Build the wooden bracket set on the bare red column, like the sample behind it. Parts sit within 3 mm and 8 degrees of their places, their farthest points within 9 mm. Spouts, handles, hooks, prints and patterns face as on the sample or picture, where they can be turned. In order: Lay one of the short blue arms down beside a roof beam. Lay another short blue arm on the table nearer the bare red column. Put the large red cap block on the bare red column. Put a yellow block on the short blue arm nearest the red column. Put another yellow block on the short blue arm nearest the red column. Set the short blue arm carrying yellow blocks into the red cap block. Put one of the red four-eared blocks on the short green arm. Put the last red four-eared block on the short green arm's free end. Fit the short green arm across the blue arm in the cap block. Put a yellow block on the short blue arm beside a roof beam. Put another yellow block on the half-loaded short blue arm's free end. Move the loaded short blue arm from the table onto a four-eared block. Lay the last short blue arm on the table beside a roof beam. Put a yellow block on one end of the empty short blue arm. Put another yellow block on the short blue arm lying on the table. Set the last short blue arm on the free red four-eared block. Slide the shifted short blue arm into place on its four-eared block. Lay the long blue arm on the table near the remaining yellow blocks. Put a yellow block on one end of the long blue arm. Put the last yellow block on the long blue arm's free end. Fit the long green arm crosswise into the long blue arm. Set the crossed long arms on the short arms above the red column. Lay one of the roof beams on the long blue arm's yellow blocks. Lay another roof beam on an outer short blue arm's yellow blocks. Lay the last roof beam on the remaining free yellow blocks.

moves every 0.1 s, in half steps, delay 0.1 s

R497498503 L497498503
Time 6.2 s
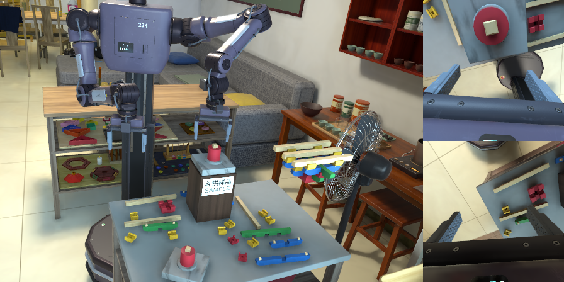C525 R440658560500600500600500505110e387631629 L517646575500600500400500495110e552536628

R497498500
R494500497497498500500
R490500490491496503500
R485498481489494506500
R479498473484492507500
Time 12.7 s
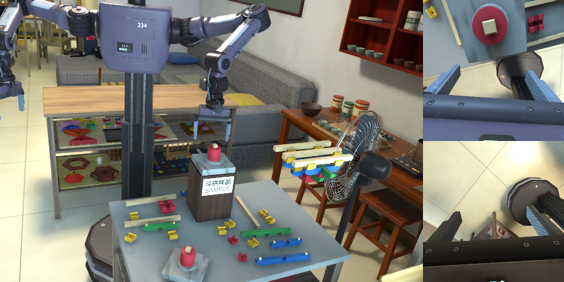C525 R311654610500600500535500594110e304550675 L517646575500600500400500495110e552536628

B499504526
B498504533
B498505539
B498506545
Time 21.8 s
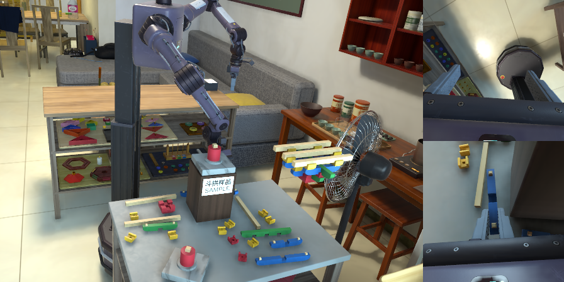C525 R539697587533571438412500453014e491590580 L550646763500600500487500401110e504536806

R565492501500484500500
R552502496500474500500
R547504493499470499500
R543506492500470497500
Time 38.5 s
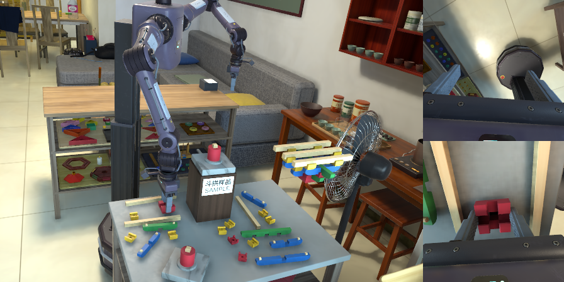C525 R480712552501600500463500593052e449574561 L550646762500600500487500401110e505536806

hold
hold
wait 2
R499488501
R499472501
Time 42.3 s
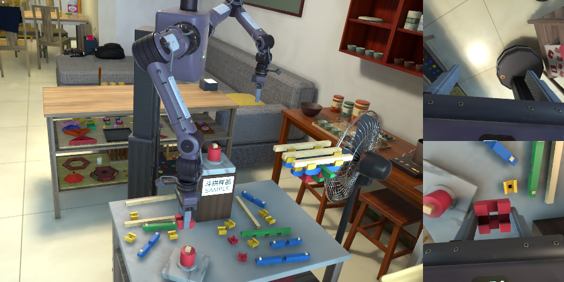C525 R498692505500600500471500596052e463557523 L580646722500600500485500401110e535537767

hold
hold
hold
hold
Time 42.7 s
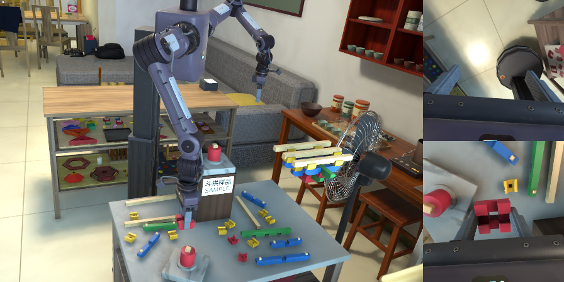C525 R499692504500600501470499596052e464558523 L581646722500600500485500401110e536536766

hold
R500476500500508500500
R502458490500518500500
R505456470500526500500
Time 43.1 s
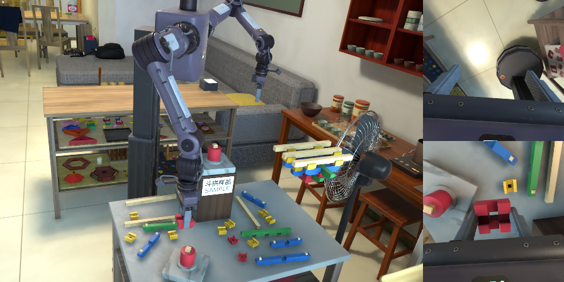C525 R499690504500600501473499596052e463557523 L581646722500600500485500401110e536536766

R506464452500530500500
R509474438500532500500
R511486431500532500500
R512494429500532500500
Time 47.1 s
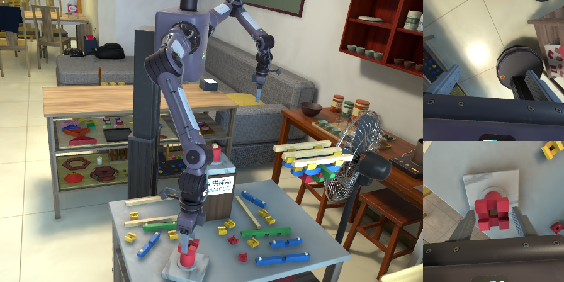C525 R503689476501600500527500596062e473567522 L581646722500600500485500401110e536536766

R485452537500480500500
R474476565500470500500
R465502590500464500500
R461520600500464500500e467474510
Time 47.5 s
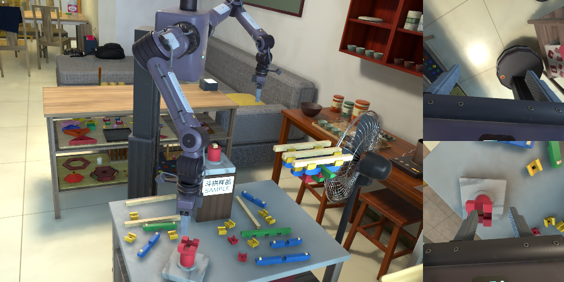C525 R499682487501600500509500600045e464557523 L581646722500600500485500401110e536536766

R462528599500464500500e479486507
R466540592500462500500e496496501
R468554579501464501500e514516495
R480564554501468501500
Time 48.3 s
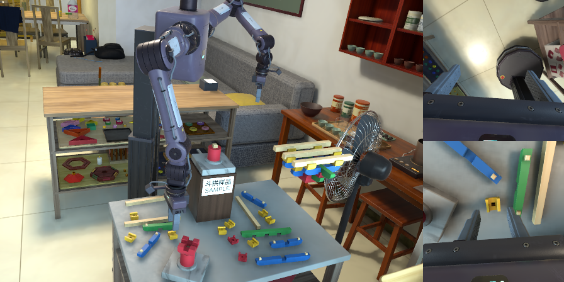C525 R489703513500600500464500593044e466561522 L581646722500600500485500401110e536536766

hold
hold
hold
R501516501
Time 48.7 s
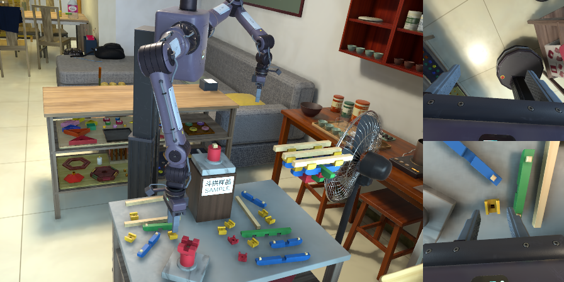C525 R489704513500600500463500593044e468563522 L581646722500600500485500401110e536536766

R503534500499502499500
R500538500
R499534499500500500460
R499524501500500500460
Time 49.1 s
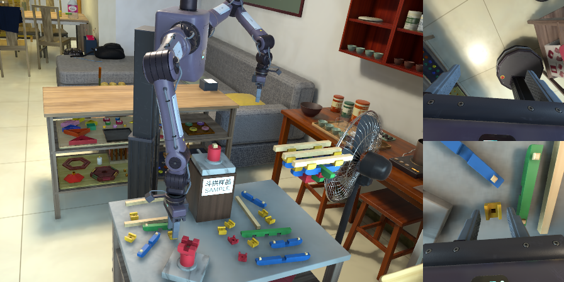C525 R490711512500600500463500593044e471568522 L581646722500600500485500401110e536536766

R497514503500500500460
R497506503500500500460
hold
hold
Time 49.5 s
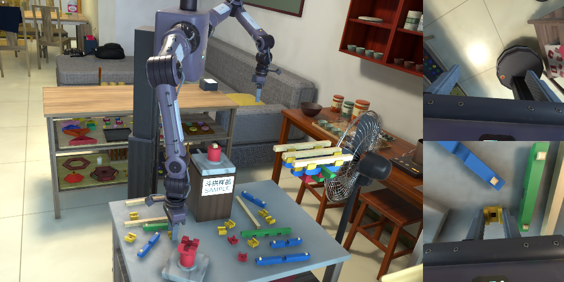C525 R490714513500600500463500593027e473571522 L581646722500600500485500401110e536536766

hold
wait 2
R499488501
R499474501
R500458500
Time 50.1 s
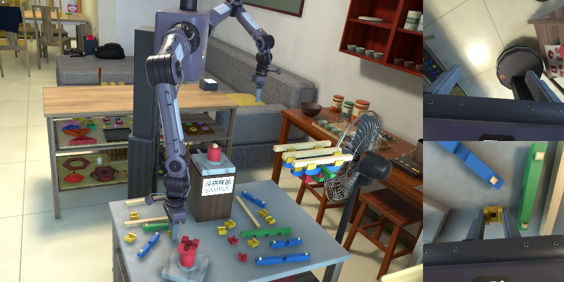C525 R490712513500600500463500593027e473570522 L581646722500600500485500401110e536536766

R499450501499498499500
R496458501499490501500
R494472500497480503500
R490478498496470504500
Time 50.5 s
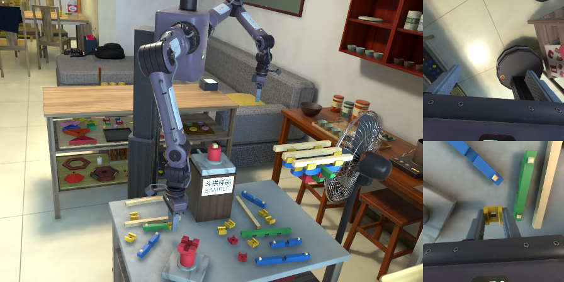C525 R489703512500600499458501591027e468562522 L581646722500600500485500401110e536536766

R482482496494466506500
R475488494494464506500
R469494494494464506500
R468498495494464506500
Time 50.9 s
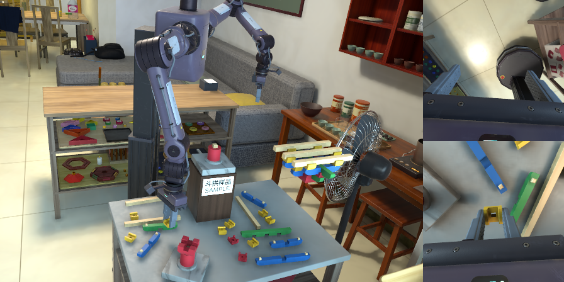C525 R485700511496600495436502577027e465559523 L581646722500600500485500401110e536536766

R468500495494464506500
R469504494494462506500
R472506494494464506500
R479510496494470506500
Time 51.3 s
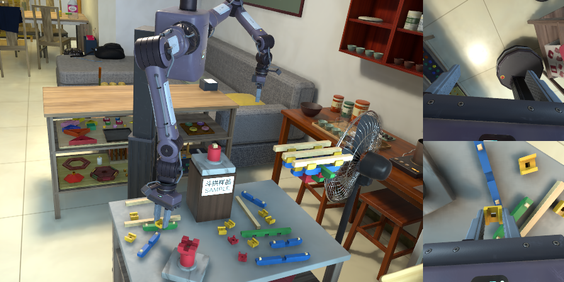C525 R478701510494599489416501555027e465558523 L581646722500600500485500401110e536536766

R486514500496474504500
R493514504497480503500
R497510503499488501500
hold
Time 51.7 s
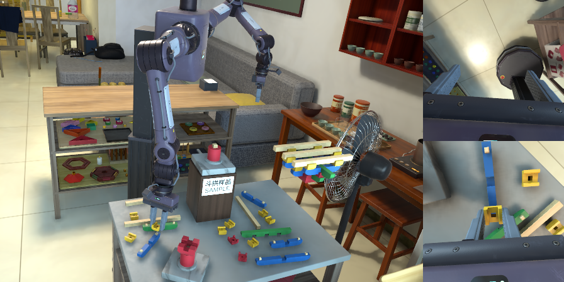C525 R476704509494599485408500539027e466561522 L581646722500600500485500401110e536536766

R497500503
hold
hold
R500506500
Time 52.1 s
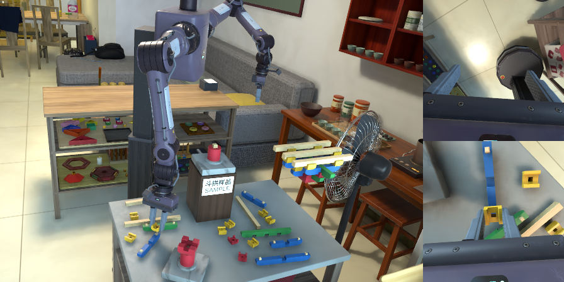C525 R476704509494599485408500538027e467561522 L581646722500600500485500401110e536536766

R501514499
R500514500
R499512501
R500512503
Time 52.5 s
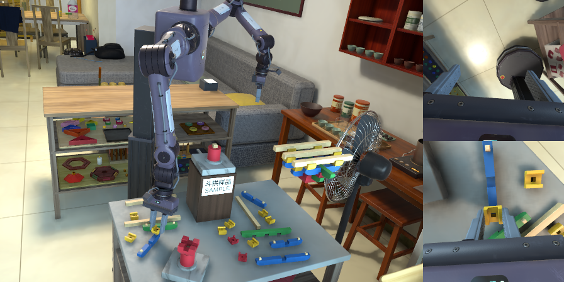C525 R476707509493599485408500538027e468563522 L581646722500600500485500401110e536536766

R500512506
R500514503
R499520499
R497522497
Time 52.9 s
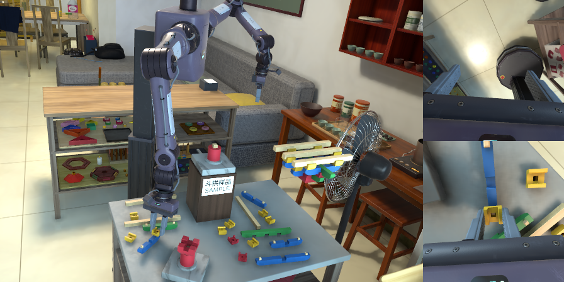C525 R476709509493599485408500538027e469566522 L581646722500600500485500401110e536536766

R496528496501498499500
R496528496501498499500
hold
hold
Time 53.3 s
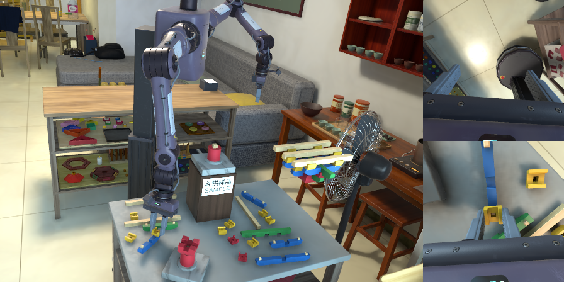C525 R476709509493598484408500538027e470567522 L581647723500600499485499401110e536536766

hold
R497514500
R497500503501500499500
R496496501510500496500
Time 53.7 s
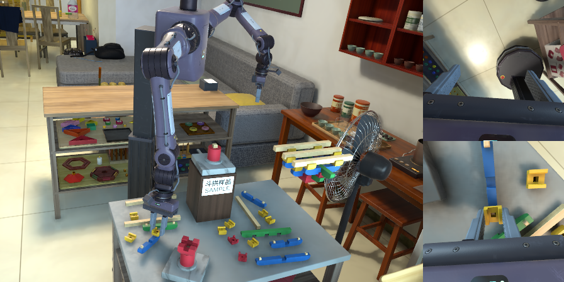C525 R476709509494599484407500538027e469566522 L581646722500600500485500401110e536536766

R496496499520500492511
R496494499524500490500
R497494500520500492500
R497496497511500494500
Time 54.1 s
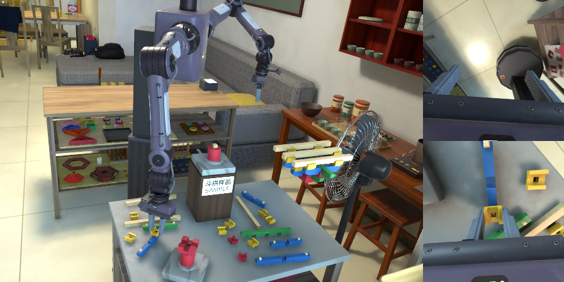C525 R476709509499600499408500538034e468565522 L581646722500600500485500401110e536536766

R499498499
hold
hold
hold
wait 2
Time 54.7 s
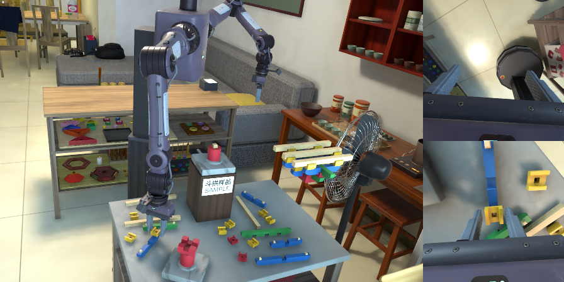C525 R476708508501600502408500538038e468565522 L581646722500600500485500401110e536536766

R497500503
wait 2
R499500501
hold
R499496501
R499474501
R499452501500502500497
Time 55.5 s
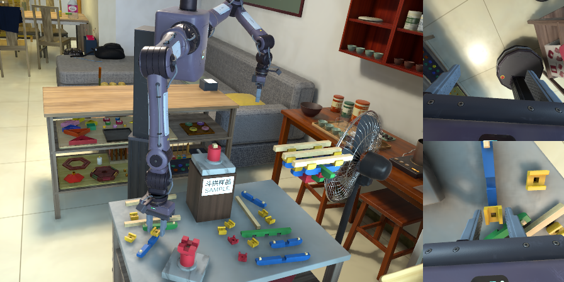C525 R476708509501600502407500538038e468565522 L581646722500600500485500401110e536536766

R496450504500510500500
R493458510500518500500e470468507
R483468522499524501500e472472508
R471476536497530500500
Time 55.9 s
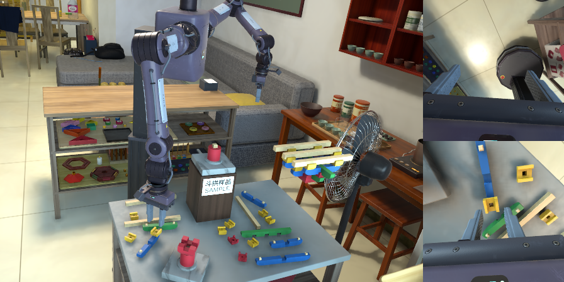C525 R475698510501600502412500547035e463556523 L581646722500600500485500401110e536536766

R460486542500532500500
R461494543500532500500
R458500546500532500500
R457502545500532500500
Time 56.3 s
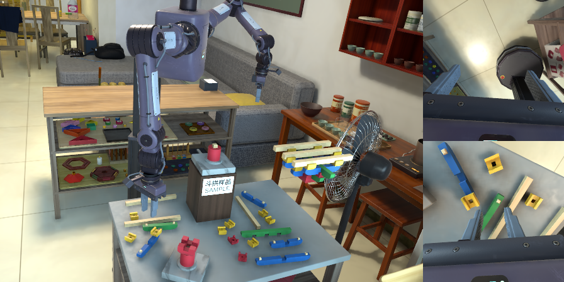C525 R467695519500600501426500567035e459551525 L581646722500600500485500401110e536536766

R460504545499532501500
R463506545497532500500
R461510543499532499500
R461514541500532500500e523522492
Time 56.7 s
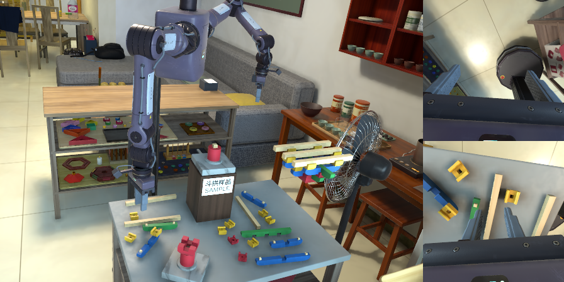C525 R458697529500600500445501584035e459551525 L581646722500600500485500401110e536536766

R470520535500528500500e530534490
R480528525500522500500
R489528514500514500500
R493522507500508500500
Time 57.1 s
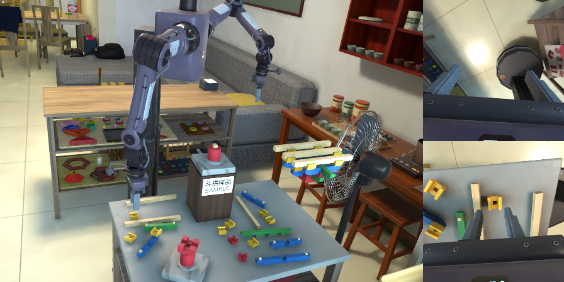C525 R452702535500600500462500593035e464558523 L581646722500600500485500401110e536536766

R496512504
hold
R499498501500500500500
hold
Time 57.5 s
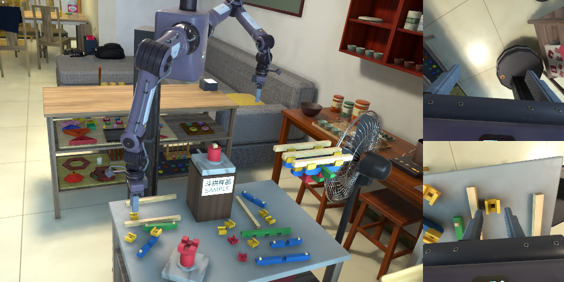C525 R452704536500600500465500594035e465562523 L581646722500600500485500401110e536536766

hold
hold
R500518500
R500536500501500499500
R499540499
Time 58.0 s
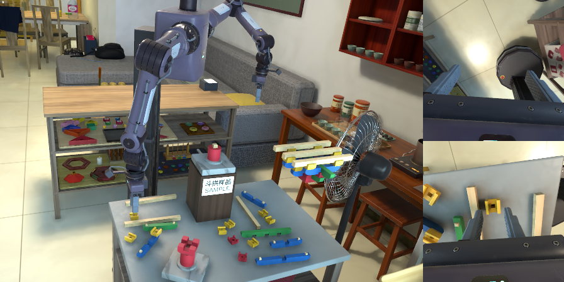C525 R452706536500600500465500594035e466563522 L581646722500600500485500401110e536536766

R499534499500502500465
R499524501
R499516501500500500500
hold
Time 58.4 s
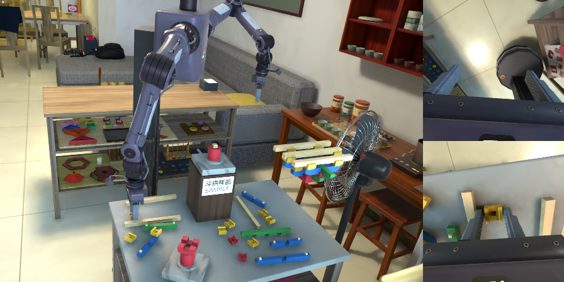C525 R452713535500600500466500594035e469571523 L581646722500600500485500401110e536536766

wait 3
R499500501
hold
hold
R499486501
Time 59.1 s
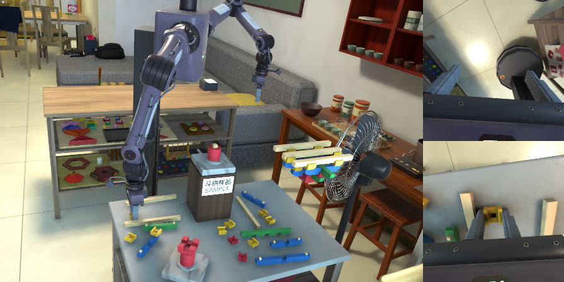C525 R452714535500600501465500594027e469572523 L581646722500600500485500401110e536536766

R499472501
R499458501
R500450500500498500500
R501448493501490499500
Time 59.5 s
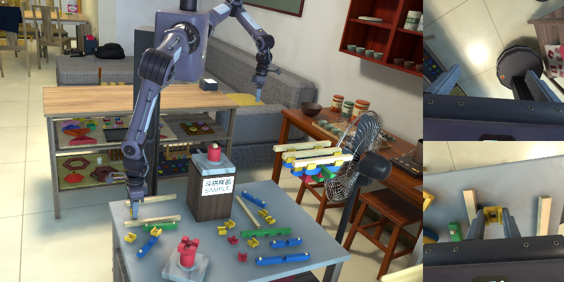C525 R452709535500600500465500594027e467566522 L581646722500600500485500401110e536536766

R504454482503482497500
R512464458504474496500
R518476435504470496500
R519486425504468496500
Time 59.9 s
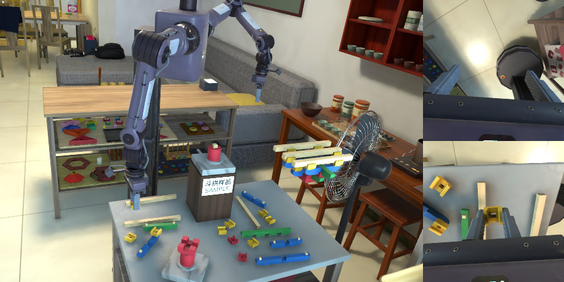C525 R454699530502600502453499588027e463555523 L581646722500600500485500401110e536536766

R521492424503468494500
R519494425503468494500
R519498425504468496500
R519500425504468496500
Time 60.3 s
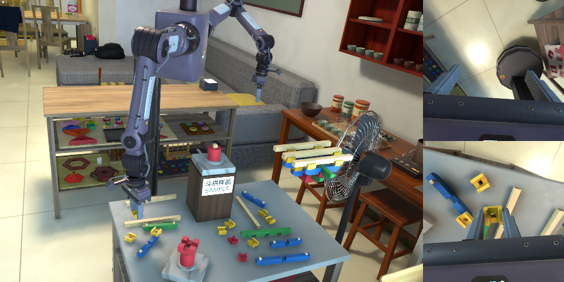C525 R458697513504600506433498574027e463553523 L581646722500600500485500401110e536536766

R519502425504468496500
R519506425503468494500
R519510428503468494500
R516520442504472496500
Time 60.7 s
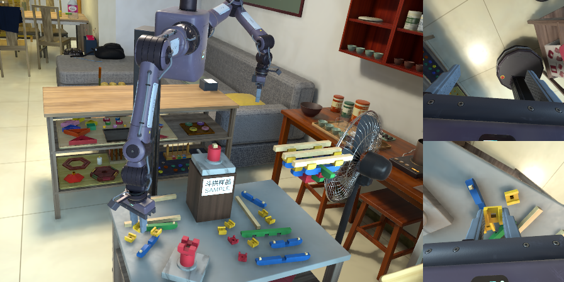C525 R463698496506599511416499555027e465559523 L581646722500600500485500401110e536536766

R510528459503478497500
R504528479500486497500
R500522494500492497500
R499512501
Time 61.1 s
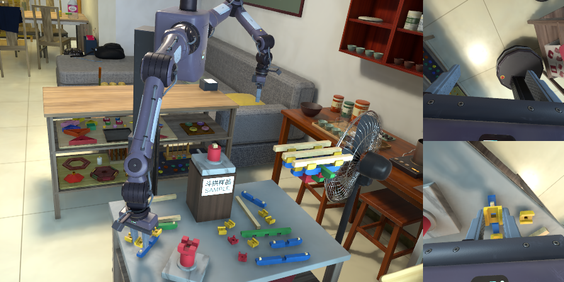C525 R466703486506599515408499540027e470571523 L581646722500600500485500401110e536536766

hold
hold
hold
hold
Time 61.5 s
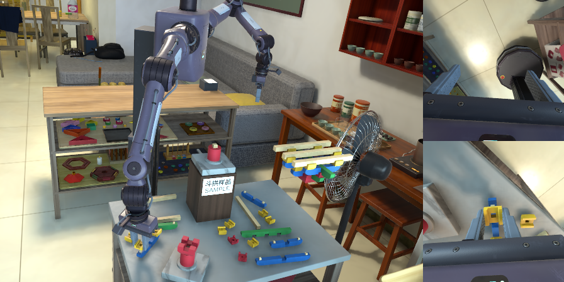C525 R466705486506599516408500538027e470573523 L581646722500600500485500401110e536537766

R500506500
R499512499
R499512501
R497510503
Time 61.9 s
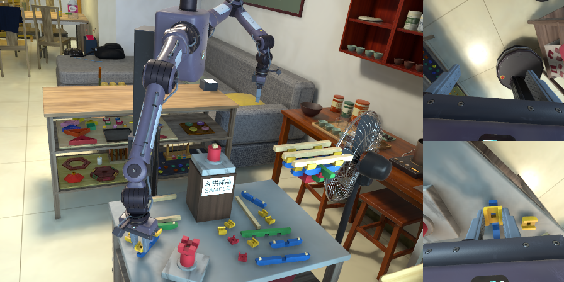C525 R466707485506599516408500538027e471575523 L581646722500600500485500401110e536536766

R497510500
R497512497
R499520504
R501526510
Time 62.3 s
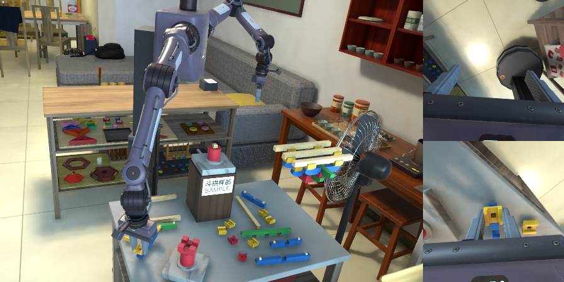C525 R466709485506599515408500538027e471578524 L581646722500600500485500401110e536536766

R503530514
R501530510
R501532510
hold
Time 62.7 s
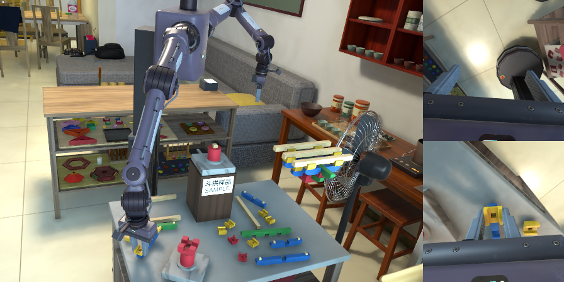C525 R466710485507599515408500538027e471581525 L581646723500600499485499401110e536536766

hold
R500516508
R500502506497500500500
R499498504491500503500
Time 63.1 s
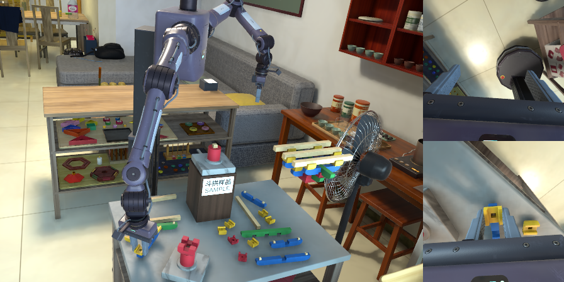C525 R466710486507599515408500538027e471581524 L581646722500600500485500401110e536536766

R500498506484500507511
R500498508482500510500
R501498510483500508500 L499500504
hold
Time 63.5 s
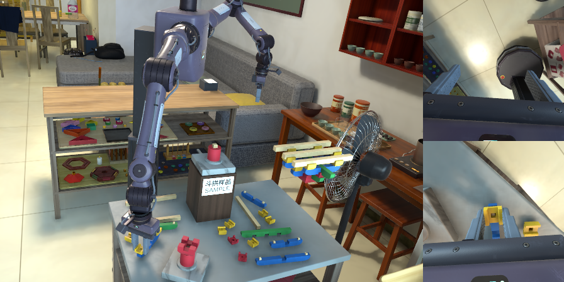C525 R466709486501600504408500538034e471573523 L581646722500600500485500401110e536537766

hold
R497498500
hold
hold
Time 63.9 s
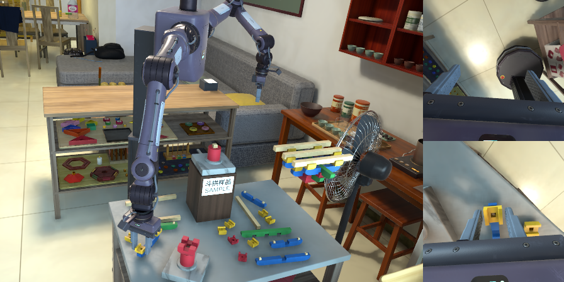C525 R466709486500600502408500538038e470572523 L581646722500600500485500401110e536536766

hold
hold
R499474501
R500450503500500500493
R503444509
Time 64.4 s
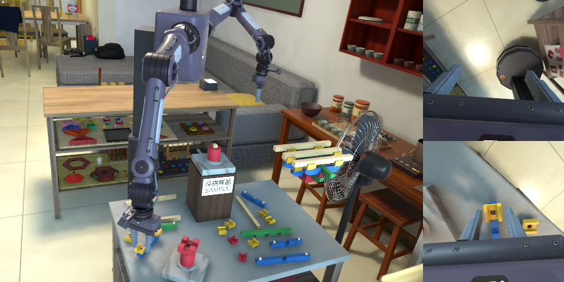C525 R466706486500600501408500538038e470570522 L581646722500600500485500401110e536536766

R505452523497498500500
R516468545
R528488565
R526506561
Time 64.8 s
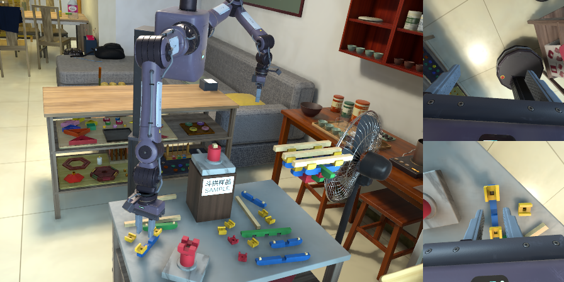C525 R469697494500600500407500538031e465557523 L581646722500600500485500401110e536536766

R516518548
R508524528
R501522513
R499512504
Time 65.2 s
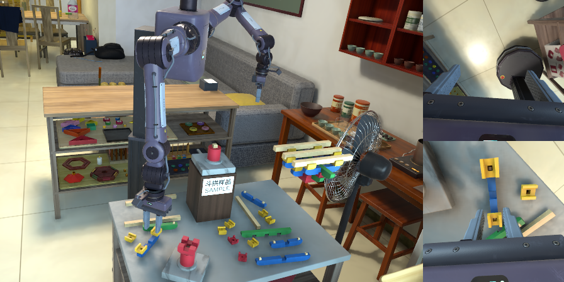C525 R473701502500600500407500537031e465558523 L581646722500600500485500401110e536536766

R497504503
hold
hold
R499514501
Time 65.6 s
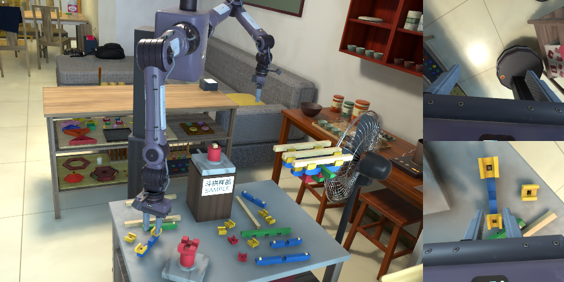C525 R473702503500600500407500538031e466560522 L581646722500600500485500401110e536536766

R499532499
R499538499
R497534500499500501469
R499524501
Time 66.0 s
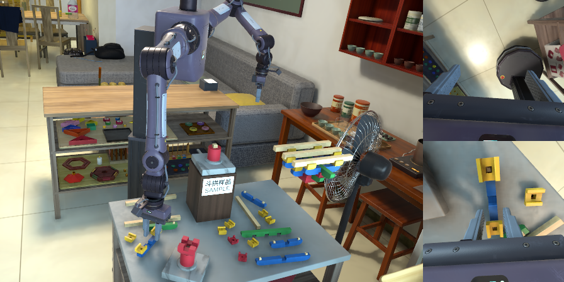C525 R473709502500600500407500538031e468565522 L581646722500600500485500401110e536536766

R499512501
R499504501
R499500501
hold
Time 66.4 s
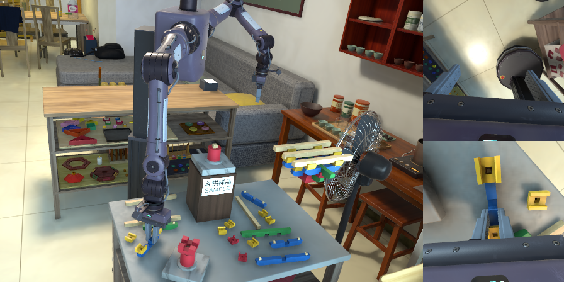C525 R473712502500600500407500537014e470569522 L581646722500600500485500401110e536536766

hold
R499486501
R499472501
R499458501
R500448503501502499500
